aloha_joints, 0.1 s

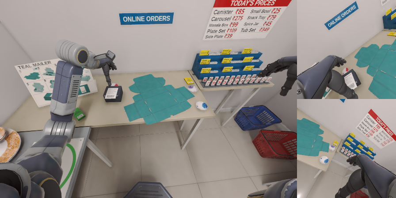R joints 76 90 -49 79 81 -93 0, 479 -473 1209, 0 0 -100, 100 0 0, 96, tips 15 -12 123, 21 106 124, 4 106 125, -13 107 122, -28 104 102. L joints 32 64 -33 96 35 -97 24, 589 216 1148, 17 -11 -98, -98 -1 -17, 96, tips 15 12 123, 21 -106 124, 4 -106 125, -13 -107 122, -28 -104 102. Torso joints 613. Base. Head 2 46. Camera 114 3 1475, 69 3 -72, 4 -100 0
[0.552, 1.112, -0.577, 1.670, 0.613, -1.695, 0.415, 1.00, 0.015, 0.012, 0.123, 0.021, -0.106, 0.124, 0.004, -0.106, 0.125, -0.013, -0.107, 0.122, -0.028, -0.104, 0.102, 1.335, 1.571, -0.852, 1.385, 1.416, -1.629, -0.005, 1.00, 0.015, -0.012, 0.123, 0.021, 0.106, 0.124, 0.004, 0.106, 0.125, -0.013, 0.107, 0.122, -0.028, 0.104, 0.102, 0.613, 0.000, 0.000, 0.000, 0.043, 0.807]

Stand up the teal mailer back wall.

[0.371, 1.032, -0.473, 1.626, 0.435, -1.698, 0.404, 1.00, 0.015, 0.012, 0.123, 0.021, -0.106, 0.124, 0.004, -0.106, 0.125, -0.013, -0.107, 0.122, -0.028, -0.104, 0.102, 1.335, 1.574, -0.850, 1.382, 1.418, -1.632, -0.005, 1.00, 0.015, -0.012, 0.123, 0.021, 0.106, 0.124, 0.004, 0.106, 0.125, -0.013, 0.107, 0.122, -0.028, 0.104, 0.102, 0.612, 0.000, 0.000, 0.000, 0.043, 0.807]
